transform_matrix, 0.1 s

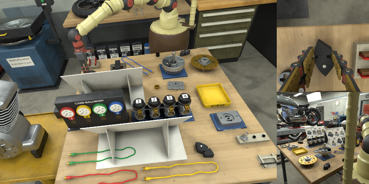R 751 -425 42, 0 0 -100, -90 -43 0, 40. Base. Camera 1583 341 810, -66 -30 -69, -35 93 -8
matrix: 0.425 -0.905 0.002 0.751 -0.905 -0.425 0.004 -0.425 -0.003 -0.003 -1.000 0.042; gripper: 0.040
base: 0.000 0.000 0.000

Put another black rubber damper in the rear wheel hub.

matrix: 0.426 -0.905 0.002 0.750 -0.905 -0.426 0.005 -0.425 -0.004 -0.004 -1.000 0.047; gripper: 0.031
